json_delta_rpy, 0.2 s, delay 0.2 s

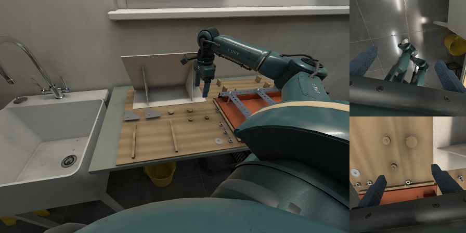R 442 -489 151, -1 0 -100, 90 -43 0, 86. L 278 366 289, 1 0 -100, 62 -78 1, 110. Base. Head -39 43. Camera 94 -52 486, 57 -46 -68, -63 -78 0

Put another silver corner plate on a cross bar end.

{"right": {"position": {"x": 19.7, "y": 34.0, "z": -13.3}, "rotation": {"roll": -0.2, "pitch": 0.1, "yaw": 14.9}}}
